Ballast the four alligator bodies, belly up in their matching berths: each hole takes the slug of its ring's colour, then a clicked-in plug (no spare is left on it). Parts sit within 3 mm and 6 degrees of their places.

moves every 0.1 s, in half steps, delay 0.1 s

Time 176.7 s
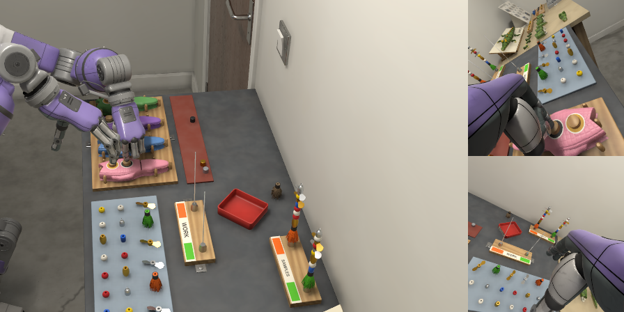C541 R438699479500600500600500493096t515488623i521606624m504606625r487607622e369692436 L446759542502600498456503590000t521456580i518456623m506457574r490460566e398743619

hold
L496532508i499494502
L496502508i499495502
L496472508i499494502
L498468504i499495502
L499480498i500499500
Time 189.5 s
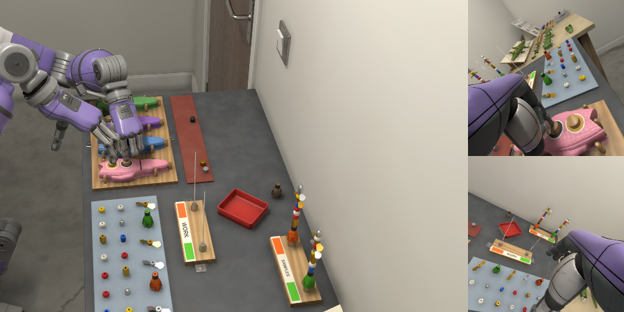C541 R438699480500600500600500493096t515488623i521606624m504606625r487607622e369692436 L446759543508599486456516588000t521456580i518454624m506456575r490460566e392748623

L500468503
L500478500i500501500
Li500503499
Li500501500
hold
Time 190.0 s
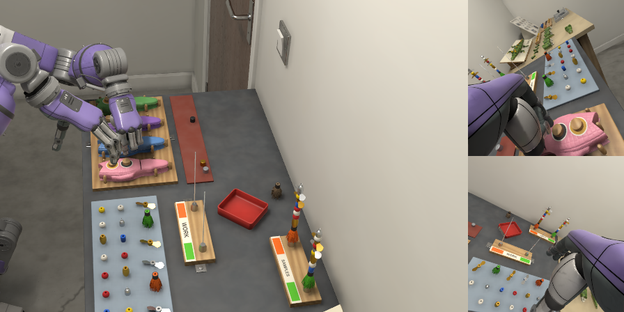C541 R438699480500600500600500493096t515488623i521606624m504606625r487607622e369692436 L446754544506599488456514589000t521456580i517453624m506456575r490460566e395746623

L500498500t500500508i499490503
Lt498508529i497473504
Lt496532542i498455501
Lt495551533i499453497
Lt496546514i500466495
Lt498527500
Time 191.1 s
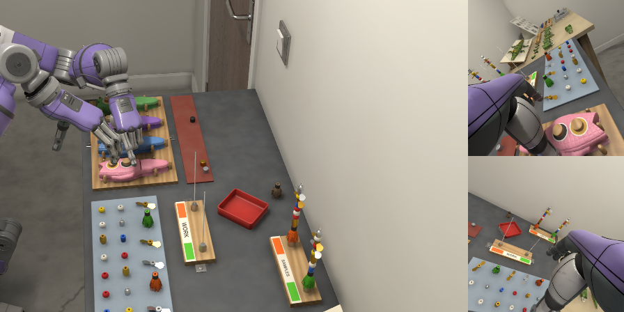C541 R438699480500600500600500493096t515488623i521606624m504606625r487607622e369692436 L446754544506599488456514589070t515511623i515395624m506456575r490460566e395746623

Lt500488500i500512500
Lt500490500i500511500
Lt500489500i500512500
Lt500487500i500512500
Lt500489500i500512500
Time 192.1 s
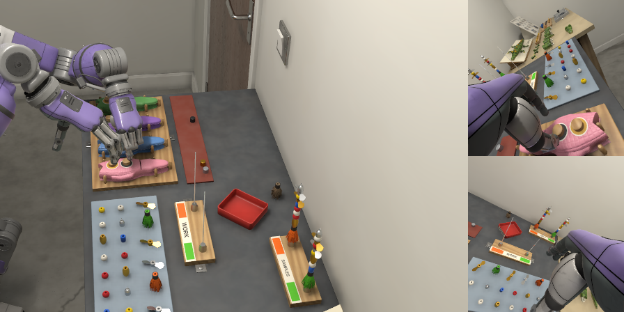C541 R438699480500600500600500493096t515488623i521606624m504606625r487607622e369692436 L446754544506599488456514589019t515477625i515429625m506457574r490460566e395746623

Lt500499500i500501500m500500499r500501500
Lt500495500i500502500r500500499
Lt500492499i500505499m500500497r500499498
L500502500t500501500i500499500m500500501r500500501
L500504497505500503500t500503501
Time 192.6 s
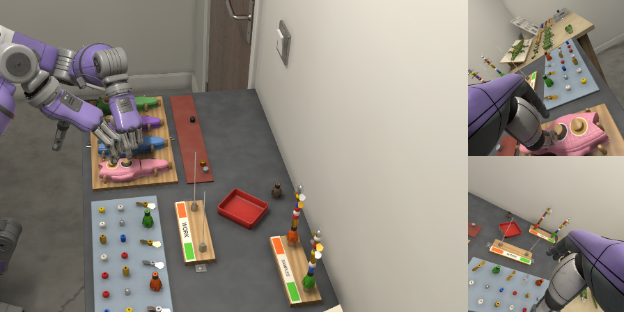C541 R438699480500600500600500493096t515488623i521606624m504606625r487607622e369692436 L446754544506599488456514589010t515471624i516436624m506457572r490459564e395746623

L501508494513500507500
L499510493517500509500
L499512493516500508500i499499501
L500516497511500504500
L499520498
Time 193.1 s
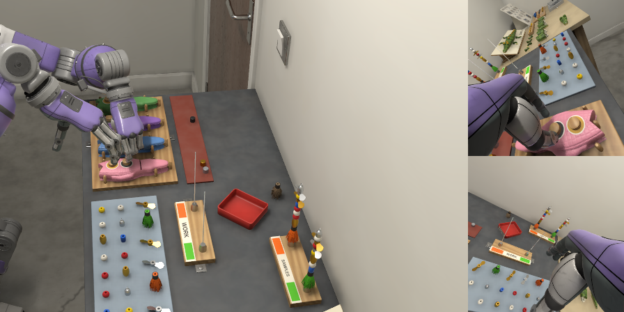C541 R438699479500600500600500493096t515488623i521606624m504606625r487607622e369692436 L445756543501600498456502590014t515474625i515433625m506457574r490460566e398743619

L498520501
L500516500
hold
hold
L500500500
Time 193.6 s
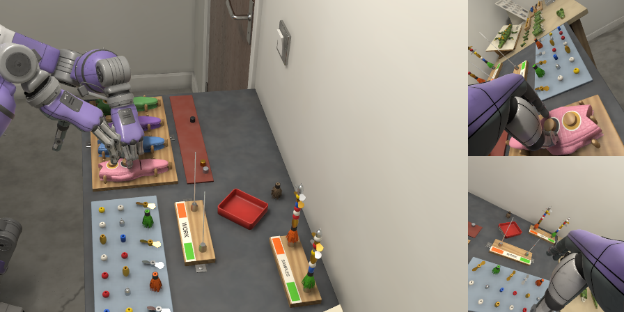C541 R438699480500600500600500493096t515488623i521606624m504606625r487607622e369692436 L445760543500600500456500590015t515474625i515432626m506457574r490460566e397744619

hold
hold
hold
L500502500501500502500
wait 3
Lt500494500i501507500
hold
Lt500497499i500503499
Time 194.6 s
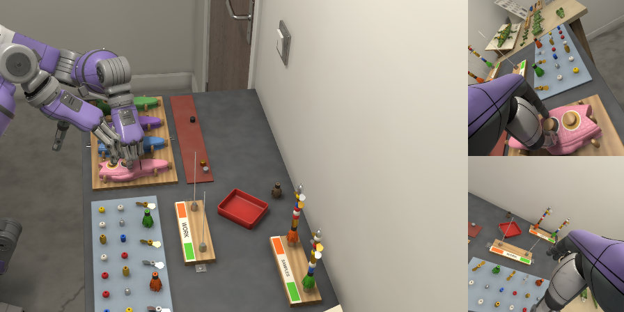C541 R438699480500600500600500493096t515488623i521606624m504606625r487607622e369692436 L445761543500600500456499590013t515473625i515433626m506457574r490460566e398744619

Lt500493498i500507498m500500498r500499498
L498500501t500497500i500502500m500500501r500499500
Lt500498499i500504499m499500500
L498498501t500495499i501506498m500500498r500500498
L498496501m500500497
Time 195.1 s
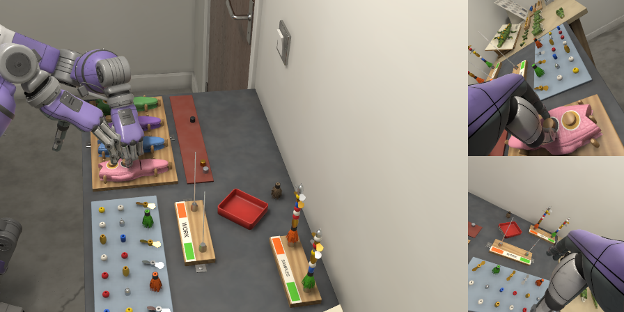C541 R438699480500600500600500493096t515488623i521606624m504606625r487607622e369692436 L445760543500600500456500590007t515469625i515438626m506457574r490459566e397744619

L498486501t501494499i501506499m500500497r500500497
L500474500m500500497r500500497
L502472499m500500497
L500484500m500500497r500500497
Lt500495499m500500497r500499498
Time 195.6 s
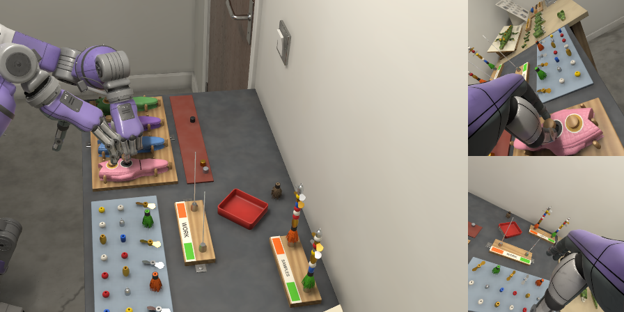C541 R438699480500600500600500493096t515488623i521606624m504606625r487607622e369692436 L445756543500600500456500590007t515469624i516439626m506456569r490459561e399742618

Lt500496499i500504499m500500499r500499499
Lt500497499i500503499m500500501r500500501
L502494499i500502499m500500502r500501502
L502482499t500497499m500500502r500501502
L500480500t500495499i501505499
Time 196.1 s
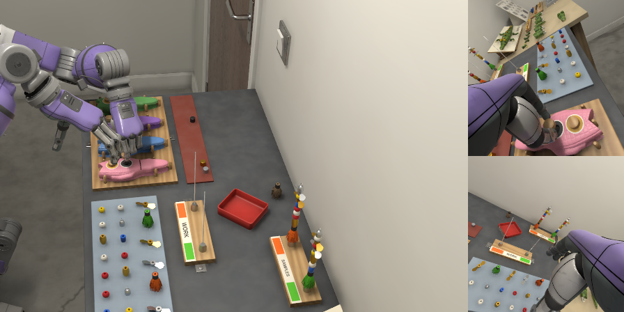C541 R438699480500600500600500493096t515488623i521606624m504606625r487607622e369692436 L445755543500600500456499590007t515470624i515439626m506456568r490459561e399742618

L500488500t500494499i501506499
L500506500i501507498m500500498r500499499
L500528500r500499498
L500534500i501505499
Lt501495499
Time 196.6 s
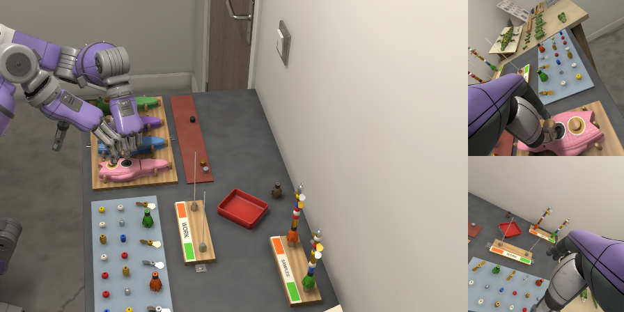C541 R438699480500600500600500493096t515488623i521606624m504606625r487607622e369692436 L445755543500600500456499590007t515469625i516439625m506456568r490459561e399742618

L500504500
Li500504499r500500501
Lt500496499m500500501
L500504500t500497499i500503499m500500502r500501502
L500508500
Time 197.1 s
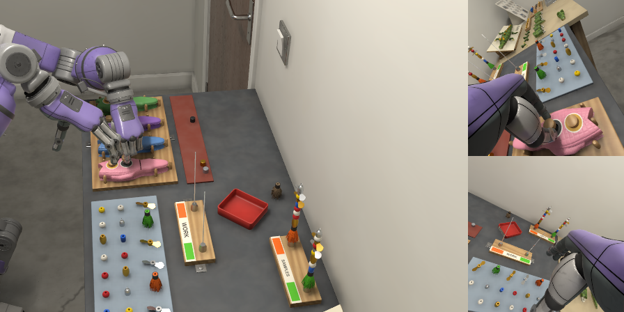C541 R438699480500600500600500493096t515488623i521606624m504606625r487607622e369692436 L445757543500600500456499590007t515469625i516439626m506456568r490458560e398743619

L502512499t500498499i500502499m500500502r500500502
L502514499m500500502
L500512500t501495499i501505499m500500501
Lt501493499i501506499m500500499r500500499
Li501507498m500500497r500500498
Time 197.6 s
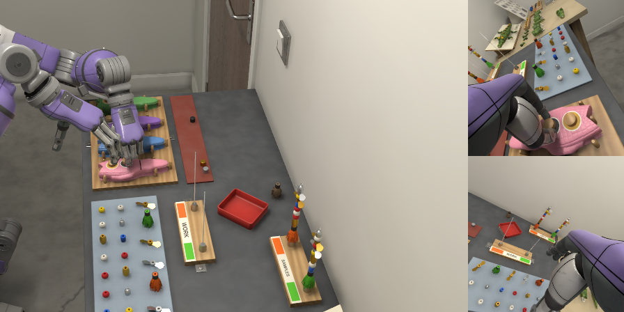C541 R438699480500600500600500493096t515488623i521606624m504606625r487607622e369692436 L445760543500600500456499590007t515470624i515438626m507456571r490459563e398744619

Lt500494499r500500497
Lt500495499i501505498
Lt500497499i500502499r500500499
Lt500499500i500500501m500500501r500500502
Lt500501500i500499501r500500502
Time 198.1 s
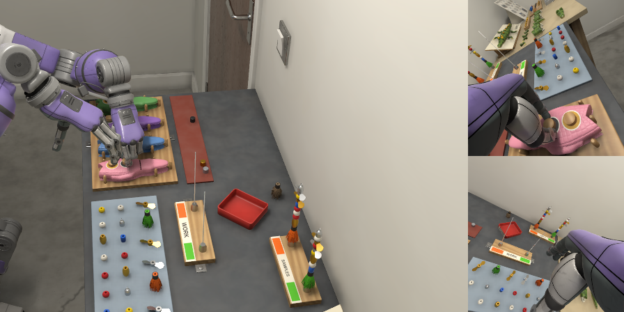C541 R438699480500600500600500493096t515488623i521606624m504606625r487607622e369692436 L445760543500600500456500590007t515469625i516438625m507456568r490459560e397744619

Lt500502500i500499500
Lt500503500i500498499
Lt500503500i499497500
Lt500505500i499494500m500500502r500500502
Lt500503500r500501503
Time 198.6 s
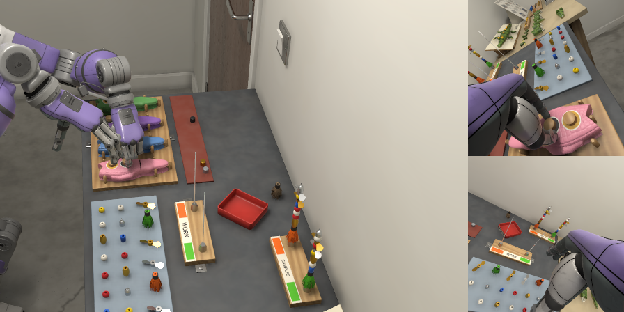C541 R438699480500600500600500493096t515488623i521606624m504606625r487607622e369692436 L445760543500600500456499590011t515472625i515436626m507456569r490459562e397744619

Lm500500502r500501503
Lm500500502
Lm500500502r500500501
Lm499500502r500500501
L500494500m499500502
L500486500
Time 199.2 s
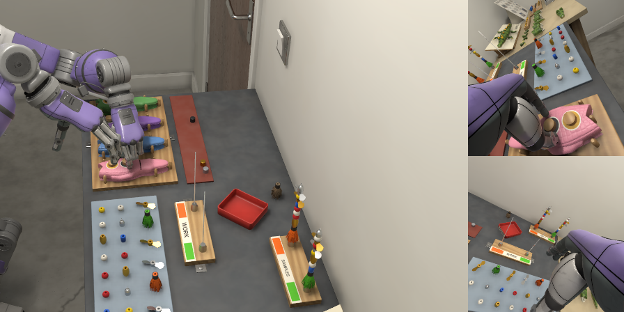C541 R438699480500600500600500493096t515488623i521606624m504606625r487607622e369692436 L445760543500600500456499590017t515475625i515431626m507456573r490460565e397744619

L500476500m500500501
L500474500
L500480500
L500490500
hold
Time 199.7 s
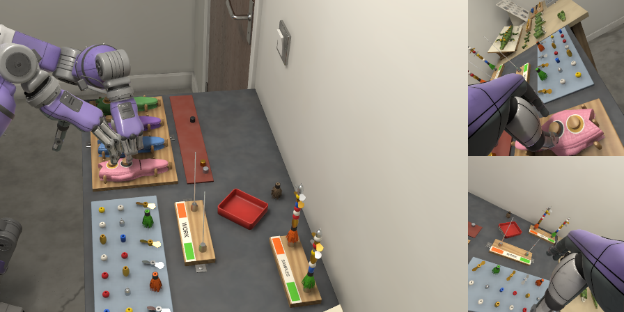C541 R438699480500600500600500493096t515488623i521606624m504606625r487607622e369692436 L445756543500600500456500590017t515475625i515430626m506457574r490460566e399742618

hold
hold
Lt504498500i500498500m500500501
Lt528485497i500482500m500500514r500501507
Lt547466485i501451490m498471546r499492533
Lt545449468i509437476m496418544r495451553
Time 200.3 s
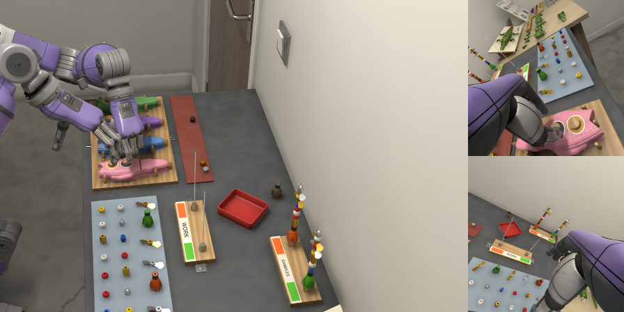C541 R438699480500600500600500493096t515488623i521606624m504606625r487607622e369692436 L445755543500600500456499590015t533467624i515418626m506457584r490461571e399742618

Lt519442457i508453476m499399513r493406530
Lt494452462i508478485m501426484r494407495
Lt490473478i505491492m502470483r496444476
Lt495492493i502499500m501494495
Lt499508506i495521517m499522513r500505504
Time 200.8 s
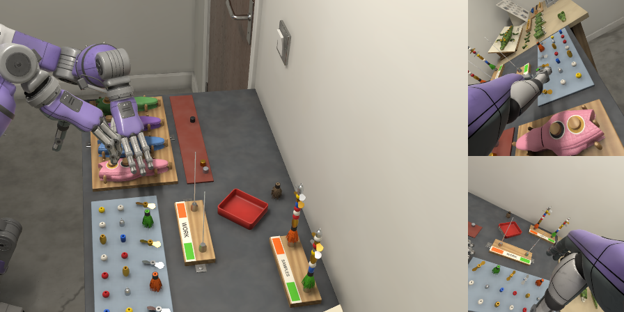C541 R438699480500600500600500493096t515488623i521606624m504606625r487607622e369692436 L445755543500600500456499590027t561398574i525359601m504352608r482357600e399742618

Lt494522514i491554528m499570514r503550522
Lt482535513i492579521m501595480r506591502
Lt469542502i497564507m503573452r507587462
Lt471534493i501535498r505549451
Lt480523493i501511498
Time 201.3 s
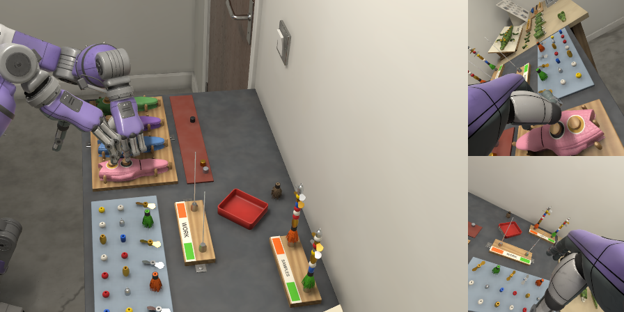C541 R438699480500600500600500493096t515488623i521606624m504606625r487607622e369692436 L445755543500600500456499590000t536439587i516441627m506454586r489456588e399742618

Lt492509497i500504499m500501494
Lt497502498i500504499r500500494
L501500502492500496500t498502498i501505498
L499502506479500489500t498502499i501503499
L499506508476500489500i500502499
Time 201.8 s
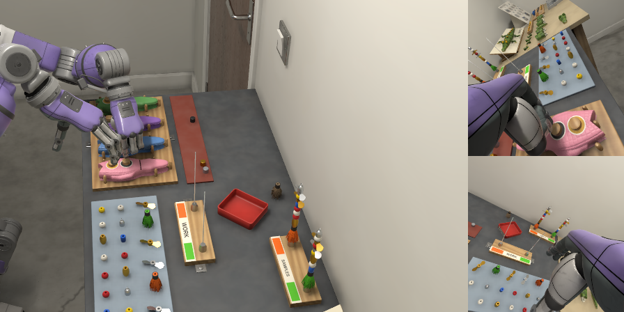C541 R438699479500600500600500493096t515488623i521606624m504606625r487607622e369692436 L446755543502600497456504590000t522455581i517451625m506456574r490460567e399742619

L499514506487500493500t499501500i500502499
L500524500
L500534500i500502500
L500540500
L500548503501500502500i500498501
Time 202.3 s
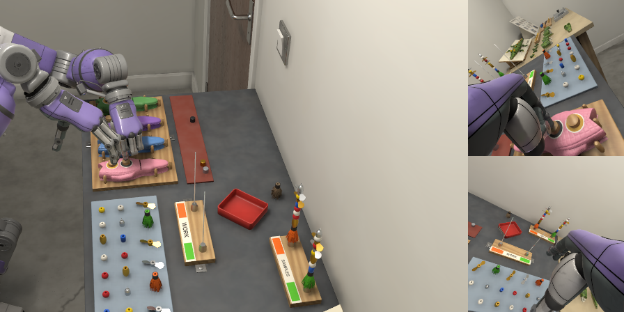C541 R438699479500600500600500493096t515488623i521606624m504606625r487607622e369692436 L446758543507599487456515589000t521456581i518455623m506456574r490460566e393748623

L501554504
L499554506i499496502
L498530507
L498488507i499493502
L501466504
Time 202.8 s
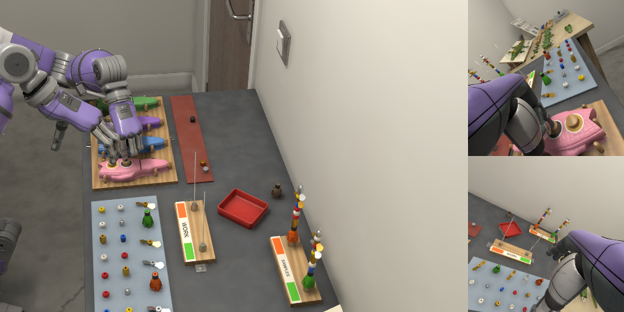C541 R438700480500600500600500493096t515488623i521606624m504606625r487607622e369692436 L445759543507599486456515589000t521457580i518455624m506456574r490460566e392749623

L500466500i499496501
Li499498501
hold
hold
hold
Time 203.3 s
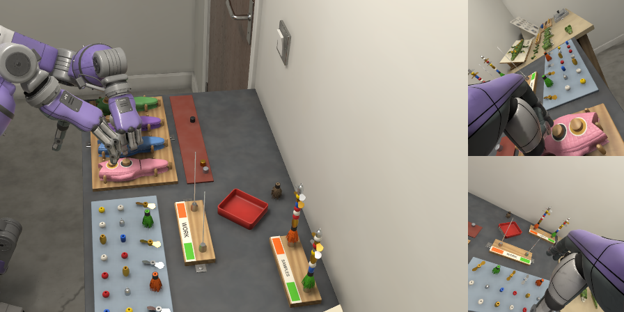C541 R438699480500600500600500493096t515488623i521606624m504606625r487607622e369692436 L445754544506599488456514589000t521456580i517452624m506456574r490460566e395746623

hold
Lt500499508i499491503
Lt498508529i497473504
Lt496532542i498455502
Lt495551533i499454497
Lt497546513i501469495
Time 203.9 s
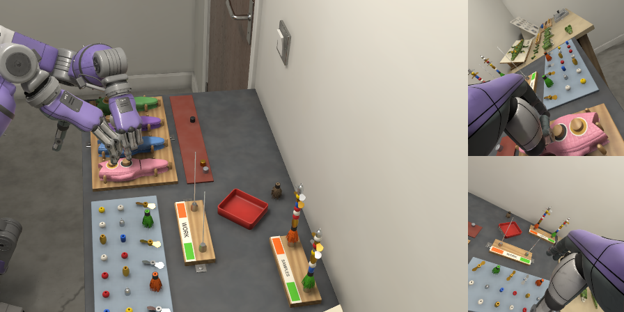C541 R438699480500600500600500493096t515488623i521606624m504606625r487607622e369692436 L445754544506599488456514589009t519465610i515425629m506456574r490460566e395746623

Lt498527499
Lt499511498
hold
hold
Lt500489502i499505502
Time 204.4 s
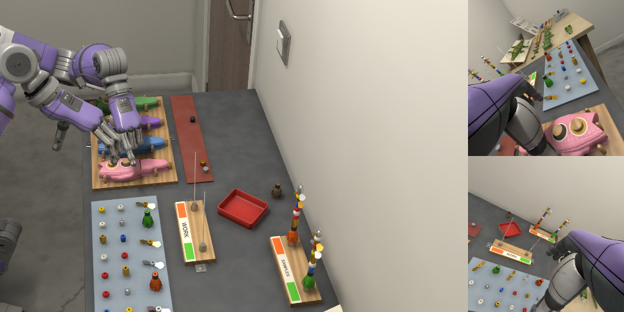C541 R438699480500600500600500493096t515488623i521606624m504606625r487607622e369692436 L445754544506599488456514589072t515512623i516394624m506456574r490460566e395746623

Lt500486502i499511502
Lt500486501i500511501
Lt500490500i500512500
Lt500491500i500510500
Lt500490500i500512500
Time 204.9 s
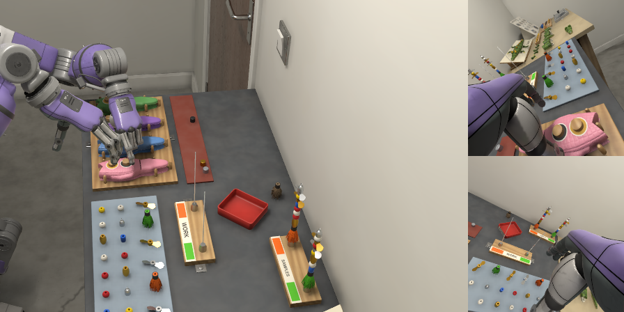C541 R438699480500600500600500493096t515488623i521606624m504606625r487607622e369692436 L445754544506599488456514589047t515495625i515410625m506456574r490460566e395746623

Lt500490500i500512500
Lt500491500i500511500
Lt500492500i500512500
Lt500492500i500505500
Lt500497500i500506500
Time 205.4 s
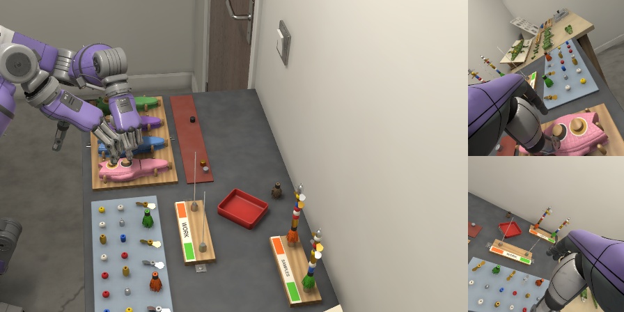C541 R438699480500600500600500493096t515488623i521606624m504606625r487607622e369692436 L445754544506599488456514589023t515481625i515428626m506457574r490460566e395746623

Lt500495500
Lt500497499i500504499r500500499
Lt501491498i501509498m500500498r500500498
L502502499504500502500t500498500i500501500m500500501r500500499
L500506497509500505500m500500501r500500501
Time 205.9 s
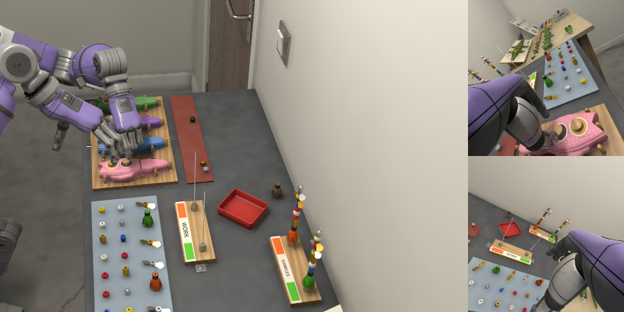C541 R438699480500600500600500493096t515488623i521606624m504606625r487607622e369692436 L445754544506599488456514589011t515472624i516436624m506457573r490460565e395746623

L501508494516500508500i499496501r500500501
L499512493517500509500t500501500
L501512494513500507500
L499520498
L500520500
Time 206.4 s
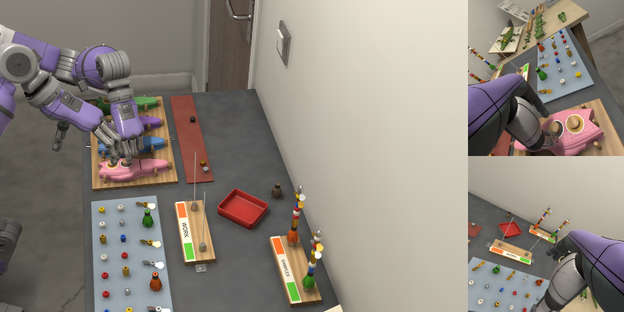C541 R438699479500600500600500493096t515488623i521606624m504606625r487607622e369692436 L445757543500600500456500590015t515474625i515432626m506457574r490460566e398743619

L500518500
L500512500
hold
hold
hold
